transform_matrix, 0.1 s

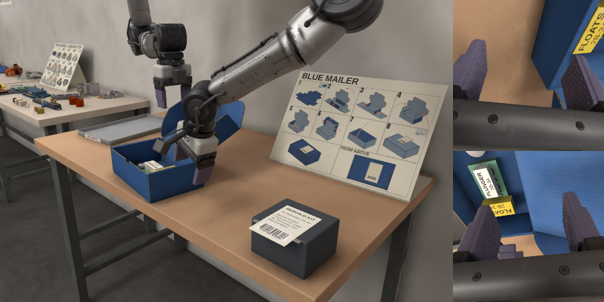R 64 -1 200, 0 0 -100, -99 13 0, 66. L 176 205 93, -5 -34 -94, -12 -93 34, 80. Base. Camera 658 810 409, -66 -67 -34, -71 70 0
right matrix: -0.129 -0.992 -0.005 0.064 -0.992 0.129 0.002 -0.001 -0.002 0.005 -1.000 0.200; gripper: 0.066
left matrix: 0.991 -0.124 -0.046 0.176 -0.132 -0.932 -0.337 0.205 -0.001 0.341 -0.940 0.093; gripper: 0.080
base: 0.000 0.000 0.000

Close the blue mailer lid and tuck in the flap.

right matrix: -0.129 -0.992 -0.006 0.025 -0.992 0.129 0.003 0.021 -0.002 0.006 -1.000 0.230; gripper: 0.070
left matrix: 0.991 -0.124 -0.045 0.175 -0.132 -0.933 -0.335 0.202 0.000 0.338 -0.941 0.071
